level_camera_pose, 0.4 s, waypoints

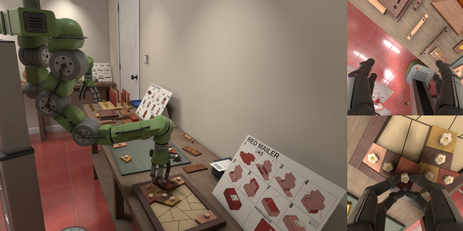R -32 593 919, 0 100 0, -39 0 -92, 16, tips 18 -16 146, 18 16 146, -18 7 144, -18 -8 144. L -576 430 1645, 0 100 0, 90 0 -43, 126, tips 18 74 147, 18 -74 147, -18 -74 147, -18 74 147. Base. Camera 640, 1 30 95, 100 -4 0
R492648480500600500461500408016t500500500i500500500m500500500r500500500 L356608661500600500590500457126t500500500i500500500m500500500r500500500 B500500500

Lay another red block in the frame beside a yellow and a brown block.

R491650480500600500461500408002t500504498i500493498r500501499 L356608661500600500590500456126
